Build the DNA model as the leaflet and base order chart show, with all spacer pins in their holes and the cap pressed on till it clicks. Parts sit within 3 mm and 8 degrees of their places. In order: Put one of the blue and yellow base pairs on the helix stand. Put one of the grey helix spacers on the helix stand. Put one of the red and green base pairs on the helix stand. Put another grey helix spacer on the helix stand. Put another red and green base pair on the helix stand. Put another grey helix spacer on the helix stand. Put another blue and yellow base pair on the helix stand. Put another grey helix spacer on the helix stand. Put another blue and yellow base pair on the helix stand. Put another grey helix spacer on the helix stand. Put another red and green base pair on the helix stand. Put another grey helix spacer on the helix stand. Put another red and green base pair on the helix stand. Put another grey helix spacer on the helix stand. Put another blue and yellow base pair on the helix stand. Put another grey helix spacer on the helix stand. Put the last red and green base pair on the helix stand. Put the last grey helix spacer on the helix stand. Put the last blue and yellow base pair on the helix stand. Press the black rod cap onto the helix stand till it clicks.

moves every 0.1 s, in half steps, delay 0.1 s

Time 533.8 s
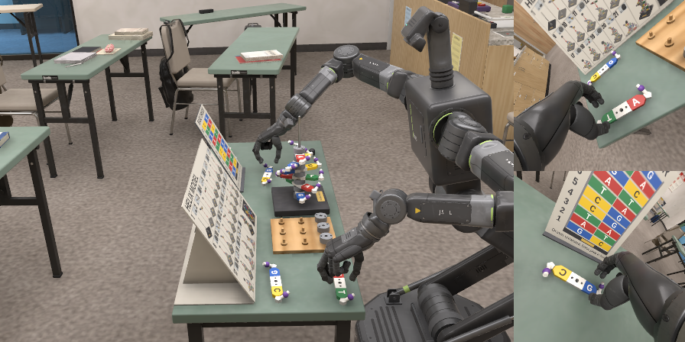C524 R503690702500600500402500518039t515520625i524573625m507574626r490541566l478539559e578616753 L544692522500600500600500497038t515479624i523427625m506426626r490460566l479461560e642634497

L503532500
L503530500
L501524501t500498500i500502500m500504499
L501518501t500496500i500504500m500506499
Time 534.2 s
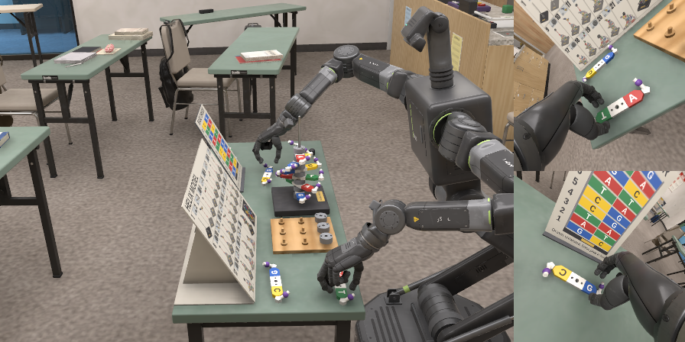C524 R503690702500600500402500518039t515520625i524573625m507574626r490541566l478539559e578616753 L544699522500600500600500497037t515479624i523427625m506427626r490460566l479461560e641634496

L501512501
Lt500496500i500504500m500505500
L500500500t500497500i500504500m500504500
Lm500504500
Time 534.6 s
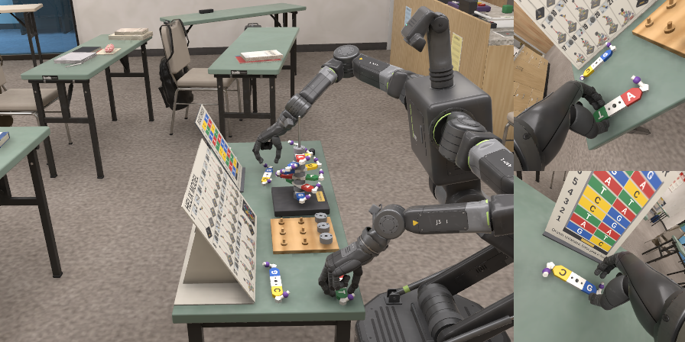C524 R503690702500600500402500518039t515520625i524573625m507574626r490541566l478539559e578616753 L544700522500600500600500497028t515476624i523432625m506433625r490460566l479461560e640633496

Lt500497500i500504500m500505500
Lt500496500i500504500
Lt500501500i500504500m500499500
Li500504500
